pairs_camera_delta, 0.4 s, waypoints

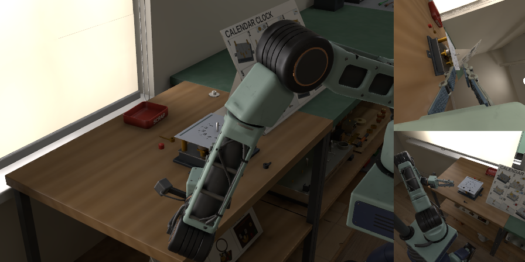R 42 56 1149, 18 -46 87, 1 -88 -47, 24. Base. Camera 671, 0 -89 -46

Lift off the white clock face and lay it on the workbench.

position x=+6 y=+1 z=+39 rotation rx=-0.2 ry=-0.1 rz=+0.0 | base forward=+0 left=+0 turn_left=+0.0
